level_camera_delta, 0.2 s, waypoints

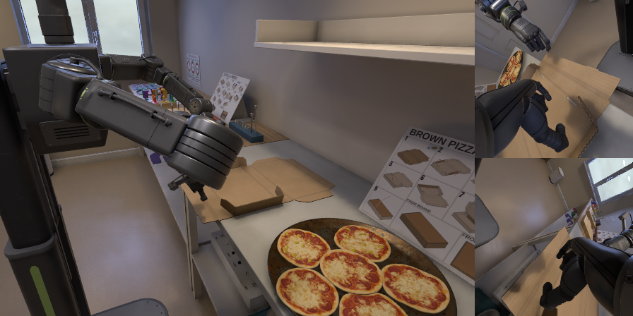R -117 465 766, 32 94 12, -51 6 86, 32, tips 12 8 91, 13 70 92, 5 36 62, -9 34 56, -18 33 50. L -107 441 993, 11 98 18, -22 -15 96, 32, tips 13 -9 91, 13 -70 92, 5 -37 62, -8 -34 55, -18 -33 50. Base. Camera 1380, 0 40 92, 100 0 0

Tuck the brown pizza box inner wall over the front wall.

R480513474508513487499t501500499i500499500m500500500l500500500 L533510536511497504499t500501500i500500500m500500501r499500500l500500499 B500500500
